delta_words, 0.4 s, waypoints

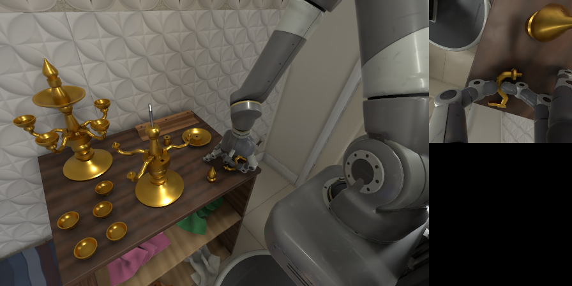R 124 561 553, 5 99 11, -87 -2 49, 4, tips 0 -16 158, 30 113 166, 0 11 161, -30 103 173. Base. Camera 571, 5 63 77, 100 -8 0

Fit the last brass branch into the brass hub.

R right 1 up 15 tipright 1 close 4t500514491i500495504m500478485r500493503 B500500500
